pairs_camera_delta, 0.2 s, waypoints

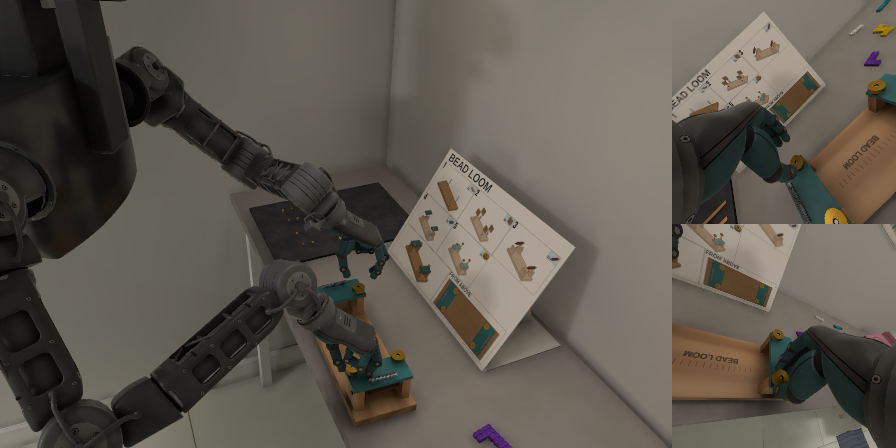R 30 251 1006, 0 82 57, 100 5 -8, 18, tips 15 29 124, 24 62 126, 6 62 125, -10 43 55. L 49 97 1162, -1 82 57, -99 5 -10, 38, tips 15 -20 125, 24 -73 126, 7 -74 126, -10 -40 66. Base. Camera 866, 0 -83 -56

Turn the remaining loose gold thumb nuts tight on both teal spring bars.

R: position x=+0 y=+1 z=-1 rotation rx=+0.0 ry=+0.0 rz=+0.1 grip=-15 thumb thumb_x=+1 thumb_y=+15 thumb_z=-4 index index_x=-2 index_y=-9 index_z=-3 middle middle_x=+0 middle_y=-5 middle_z=-2 ring ring_x=+0 ring_y=-1 ring_z=+1 | L: position x=+0 y=+0 z=-1 rotation rx=+0.3 ry=-3.4 rz=-2.3 grip=+1 index index_x=+0 index_y=+0 index_z=+0 middle middle_x=+0 middle_y=+1 middle_z=+0 ring ring_x=+0 ring_y=+0 ring_z=+0
